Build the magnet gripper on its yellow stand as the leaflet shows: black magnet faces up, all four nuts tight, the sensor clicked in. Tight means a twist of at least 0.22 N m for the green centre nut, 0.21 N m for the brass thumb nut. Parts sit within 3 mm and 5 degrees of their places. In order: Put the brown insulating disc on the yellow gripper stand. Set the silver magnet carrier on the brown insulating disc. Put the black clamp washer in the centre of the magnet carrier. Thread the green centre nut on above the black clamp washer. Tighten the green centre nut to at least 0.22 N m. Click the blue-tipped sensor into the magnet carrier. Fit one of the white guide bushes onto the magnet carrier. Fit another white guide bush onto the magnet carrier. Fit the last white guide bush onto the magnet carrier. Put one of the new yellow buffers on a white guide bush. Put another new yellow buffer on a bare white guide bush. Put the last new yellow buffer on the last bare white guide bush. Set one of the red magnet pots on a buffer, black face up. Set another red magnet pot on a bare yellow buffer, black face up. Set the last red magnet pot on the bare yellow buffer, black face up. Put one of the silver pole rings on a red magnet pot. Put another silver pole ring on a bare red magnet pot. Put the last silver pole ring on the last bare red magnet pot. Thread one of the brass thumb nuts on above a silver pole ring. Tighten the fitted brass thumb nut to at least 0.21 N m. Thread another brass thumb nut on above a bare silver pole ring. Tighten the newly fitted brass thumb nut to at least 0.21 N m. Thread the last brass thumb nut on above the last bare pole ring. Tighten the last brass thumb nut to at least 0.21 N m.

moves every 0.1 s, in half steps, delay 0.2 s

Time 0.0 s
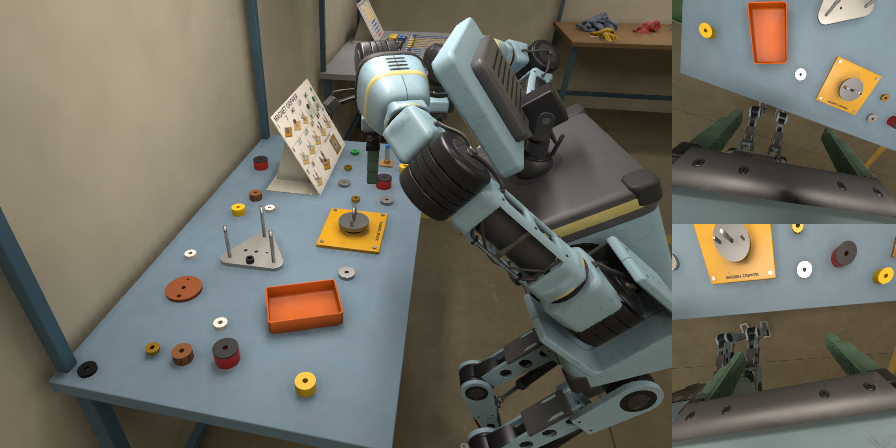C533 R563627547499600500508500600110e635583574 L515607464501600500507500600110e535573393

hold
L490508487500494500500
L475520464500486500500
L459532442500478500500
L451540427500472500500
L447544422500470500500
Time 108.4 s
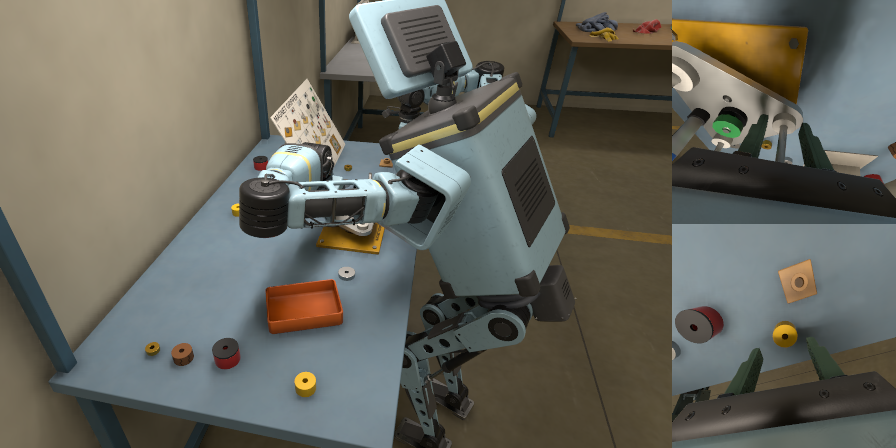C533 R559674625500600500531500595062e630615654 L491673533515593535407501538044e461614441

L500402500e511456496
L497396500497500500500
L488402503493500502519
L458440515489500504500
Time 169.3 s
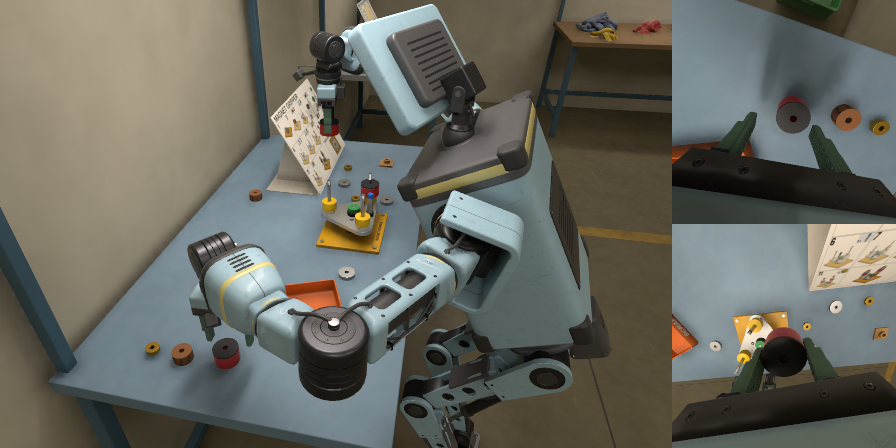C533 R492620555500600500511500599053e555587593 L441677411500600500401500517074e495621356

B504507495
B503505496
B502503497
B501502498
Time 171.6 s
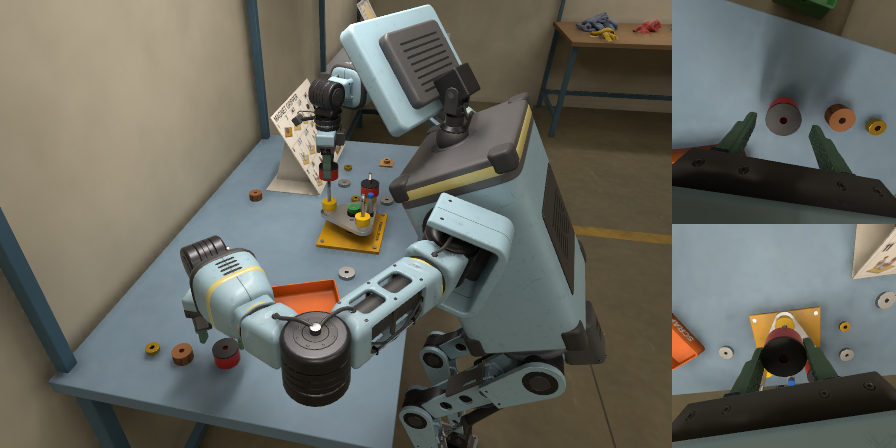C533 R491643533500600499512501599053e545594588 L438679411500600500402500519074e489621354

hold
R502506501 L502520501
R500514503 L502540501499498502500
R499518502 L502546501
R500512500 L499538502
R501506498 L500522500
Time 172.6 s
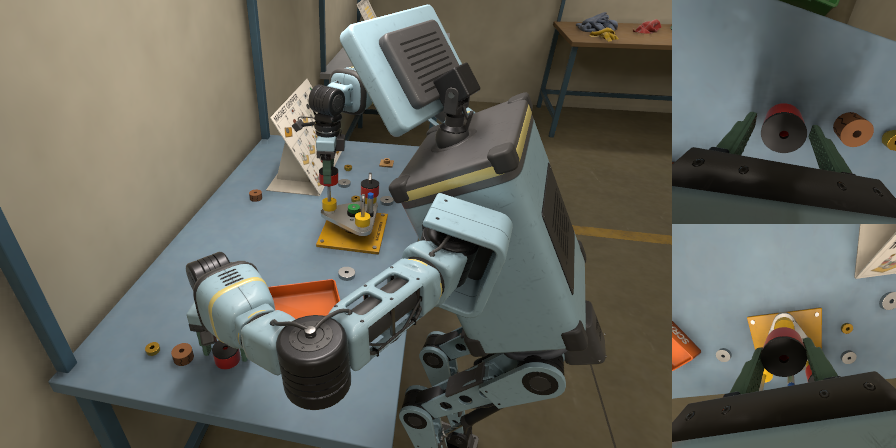C533 R491647533500600499512501599053e545596588 L438688412500600500402500518074e489623355

hold
hold
hold
hold
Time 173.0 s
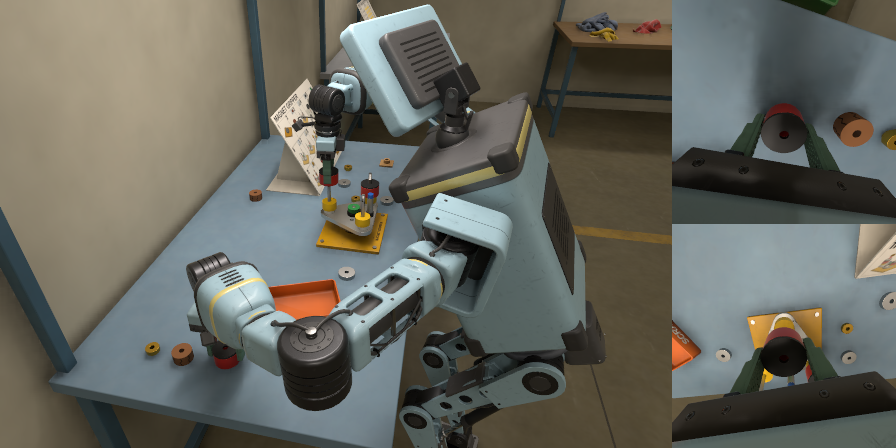C533 R491647533500600499512501599053e545596588 L438688412499600500402499518054e489624354

R500530500
R500562500
R500568500
R501552498e496520505
R500532500e497508500
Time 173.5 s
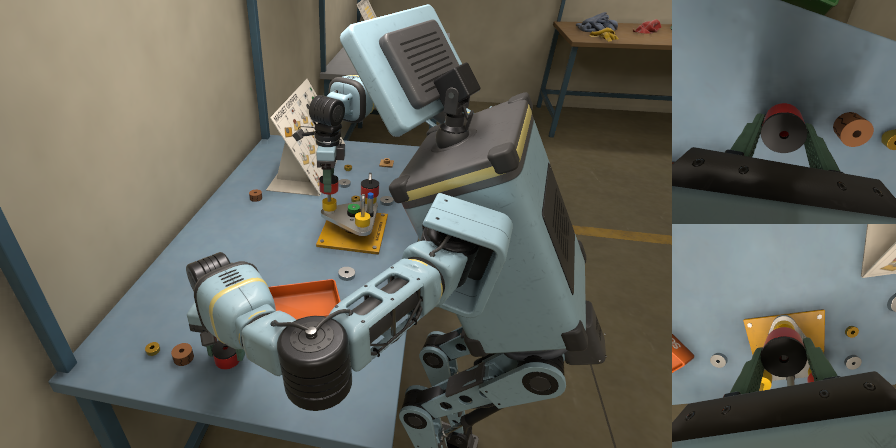C533 R491656533500600500512500599053e544599589 L438688412499600500402499518054e489624354

R500516500
R501506498
hold
hold
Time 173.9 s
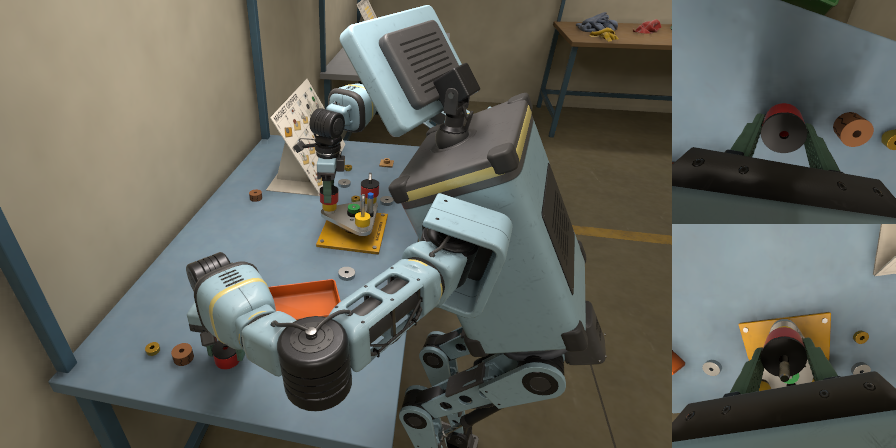C533 R491662533500600499512501599053e543602590 L438688412499600500402499518054e489624354

R500500500500500500512
hold
hold
hold
hold
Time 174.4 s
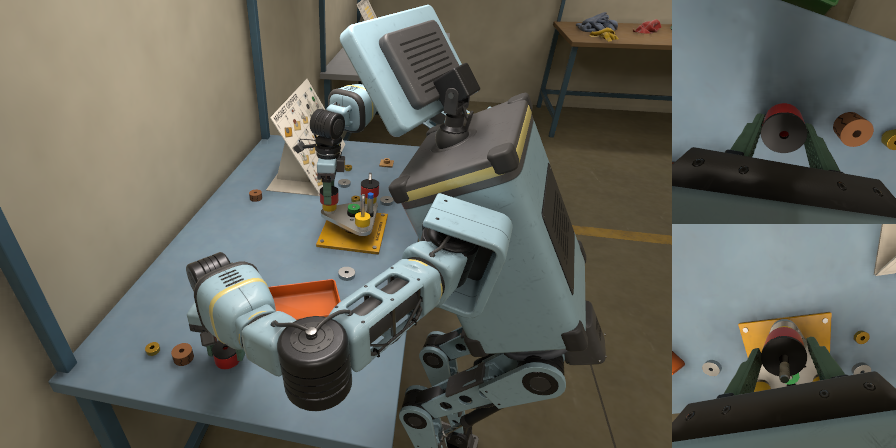C533 R491663533500600499512501599065e543602590 L438688412499600500402499518054e489624354

hold
R500472500 L503468503
R502442501 L508440512
R505418504500498500500 L525426536500500500500
R514414511500496500500 L546430557
R539438531500492500500e544472522 L557438573e480474522
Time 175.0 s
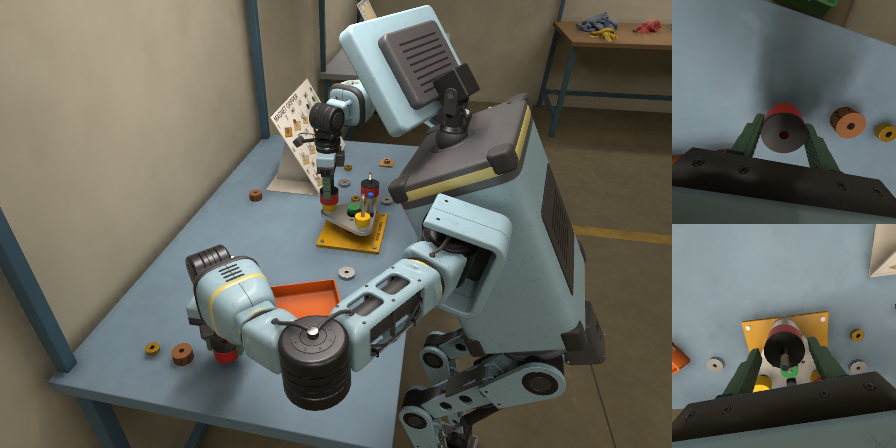C533 R491654533500600500512501599065e545598589 L440681413499600500402499518054e489622355

R566470553500488500500e567488544 L560448579e473472530
R580490564501486498500e579506555 L561452580e470472537
R581498565501486498500e584516555 L561454580e465472544
R578506563500486500500e588522550 L561456580e464468548
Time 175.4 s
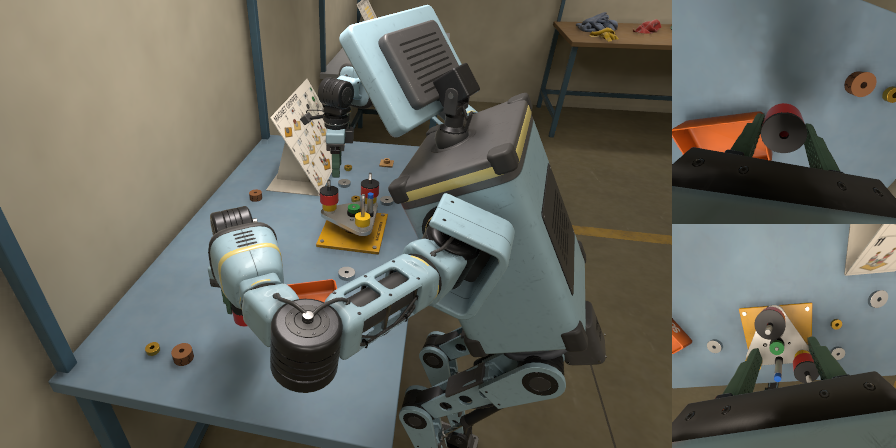C533 R501643542499600500505500600065e558595598 L451668429500600500402500518054e483616361

R579514561498486499500e589528546 L563460578e468468556
R579522561500486497500 L563460581e466464565
R575532560501486498500 L563462581e467466571
R570544556501486498500 L562464583501500498500e470462576
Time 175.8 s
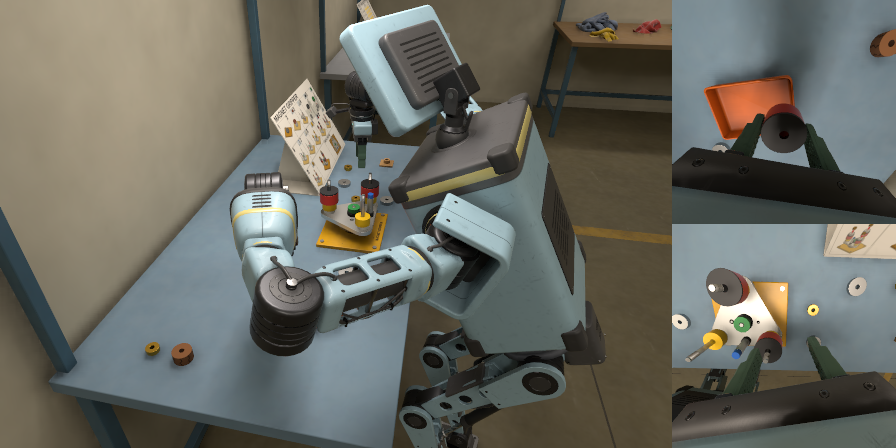C533 R518645555499600499494501600065e577601608 L465659447499600500402499518054e476609373

R567556551498486499500 L562464583e475458582
R554572541500490500500 L563466581e481456587
R537584530500494500500 L563468581
R520592516 L563470581
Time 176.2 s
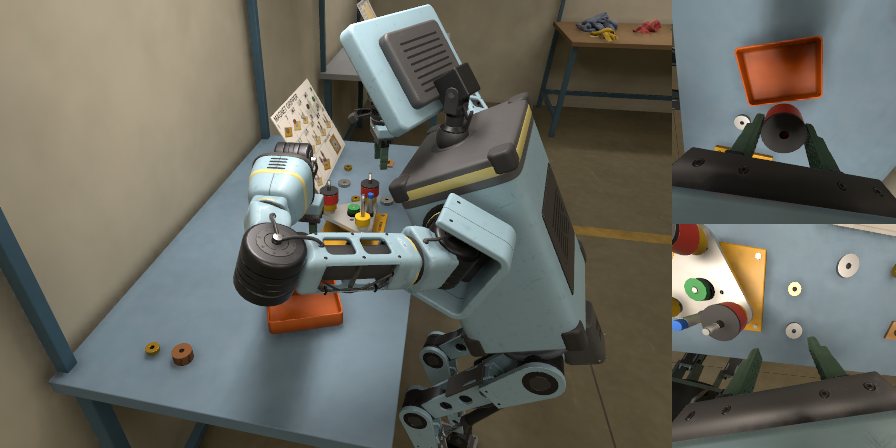C533 R532654566500600500485500599065e593609612 L476653462500600500402500518054e471603386

R509594505 L563472584
R504580501 L565474585e506462602
R503558500 L565474582e514464601
R501530498 L565476582e519468597
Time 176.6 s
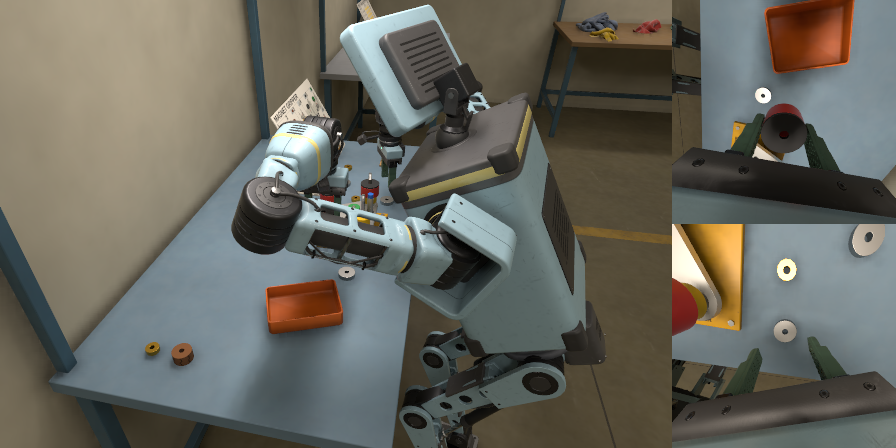C533 R537676570500600500482500598065e601620614 L492646483500600500402500518054e469593413

L565478582e527472598
L563480584e532476597
L561486580e534484592
L545506556e524496566
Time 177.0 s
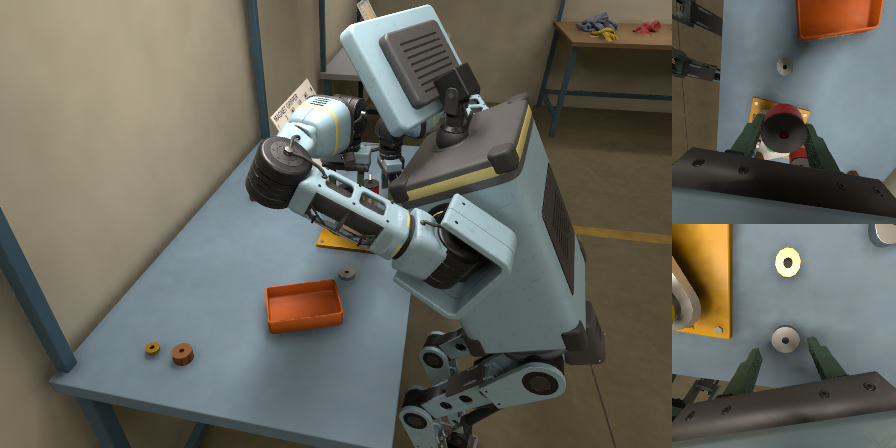C533 R537682570500600500482500598065e600621614 L504642499500600500402500518054e473588429

L525524530e511506537
L507520511501500498500e503506515
hold
hold
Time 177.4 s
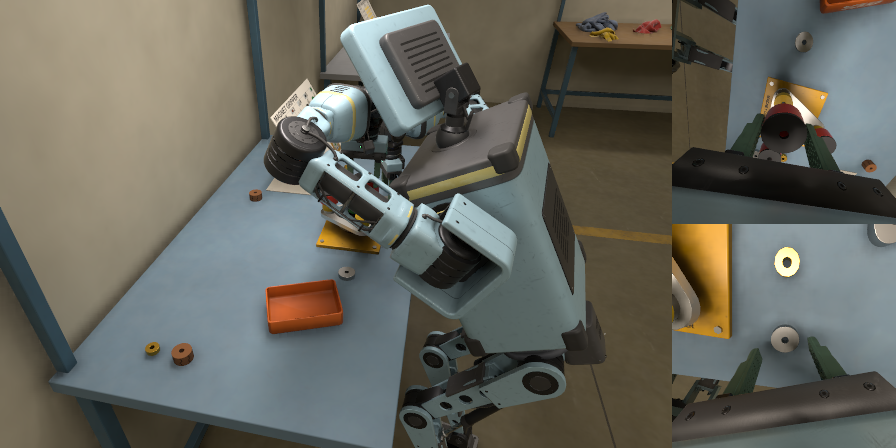C533 R537681571500600500482500598065e600621614 L514643512500600500402500518054e478586444

hold
hold
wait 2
R499518504 L500506500
R498534506500498500500 L499514502498500499500
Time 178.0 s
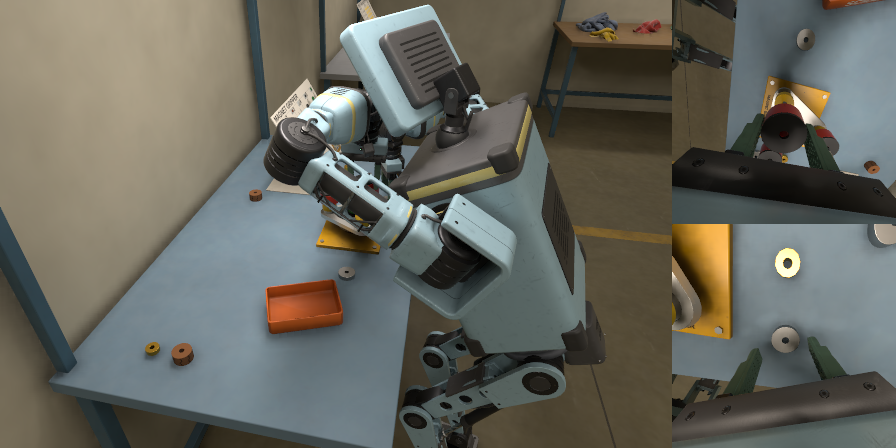C533 R537681570500600500482500598065e600621614 L514644512501600500402501518054e478587444

R499538504 L499516502
R500532500 L500514500
R501520498
hold
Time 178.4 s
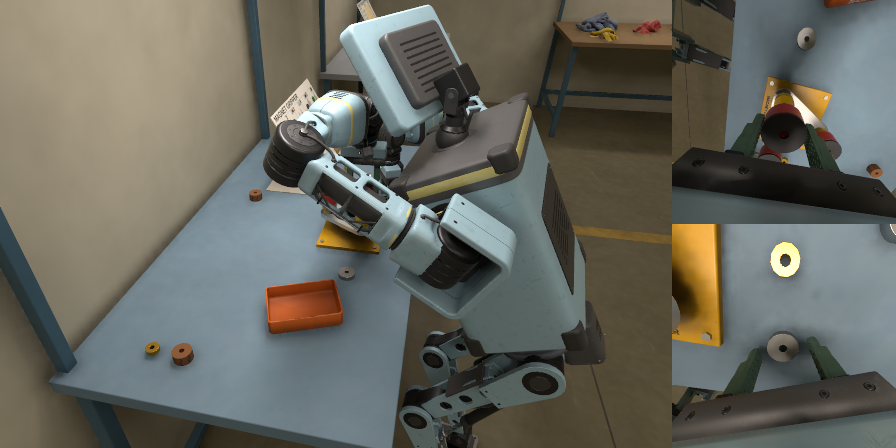C533 R537689571500600500482500598065e600624614 L514647512501600499402501518054e477588445

R500500500
R500500500500500500467
hold
hold
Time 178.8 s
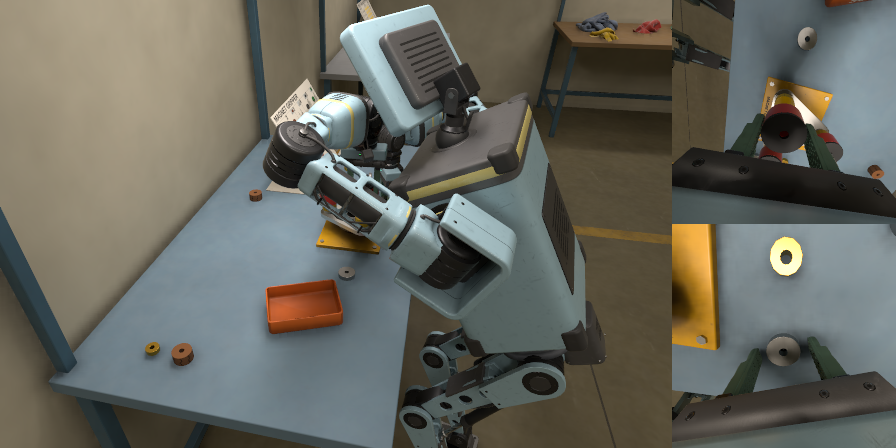C533 R537690571500600500482500598059e600624614 L514648512501600499402501519054e477589445

hold
hold
L500498500
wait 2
L500532500
L500564500
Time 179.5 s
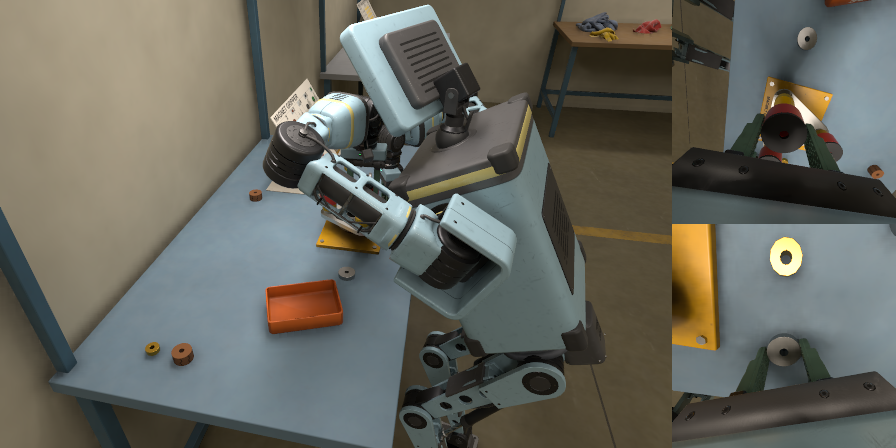C533 R537690571500600500482500598043e600624614 L514648512501600499402501518054e477589445

L501566498
L501548498
L501532498
L500518500
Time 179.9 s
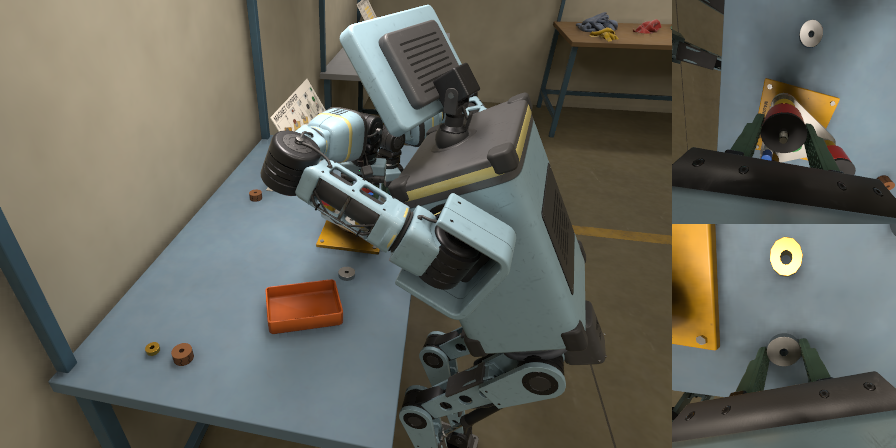C533 R537690571500600500482500598043e600624614 L514661512501600499402501518054e475595447

L500508500
hold
hold
L500500500500500500511
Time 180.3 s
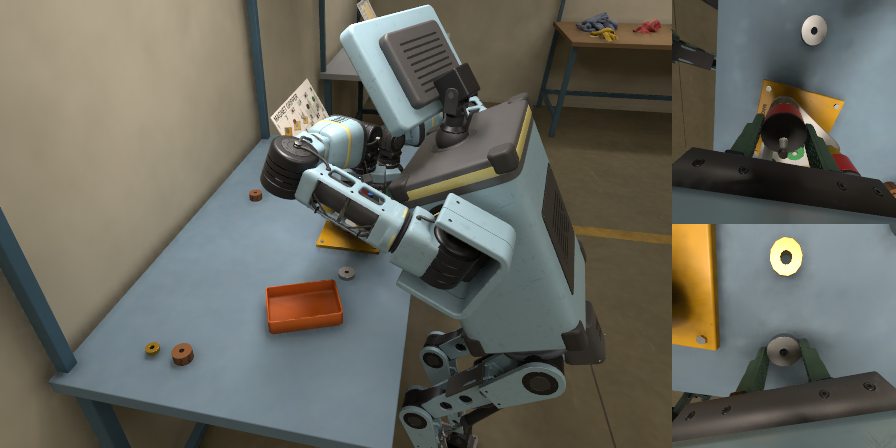C533 R537690571500600500482500598043e600624614 L514664512501600499402501518054e474596447

hold
hold
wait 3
R500472500500494500500 L500472500
R497442497500486500500e501476498 L501442498e509468489
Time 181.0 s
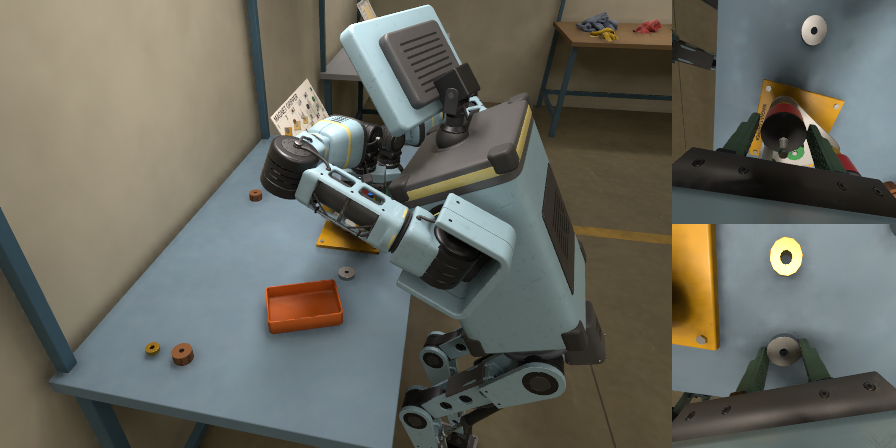C533 R537690571500600500482500598043e600624614 L514664512501600499402501518065e474596447

R493418492500478500500e493466499 L498424493e511458480
R491406485500470500500e487464497 L494424482500498500500
R486404476500468500500 L484468456500496500500
R479406468501468498500 L475522429500496500500
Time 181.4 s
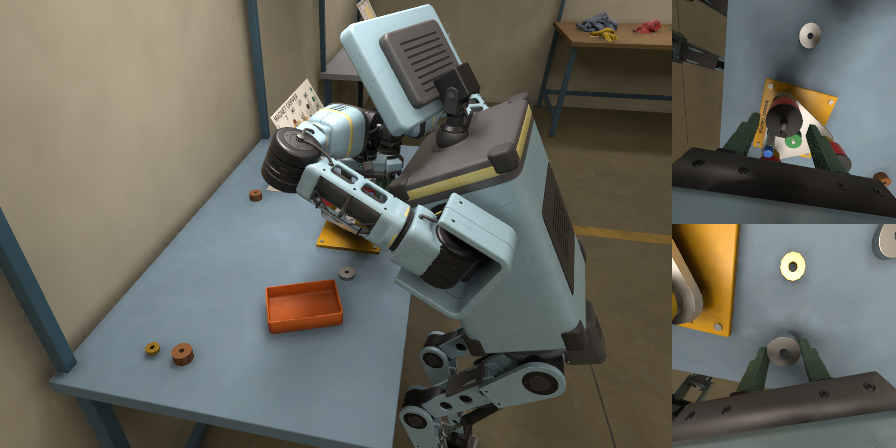C533 R536679570500600500472500596043e600620614 L514653512501600500402501518065e476591445

R474410459501468498500 L470556419500494500500
R469416452500468500500 L470566425500494500500
R467424445500468500500e435444482 L476574434500496500500
R463434437500468500500 L481578441499496502500
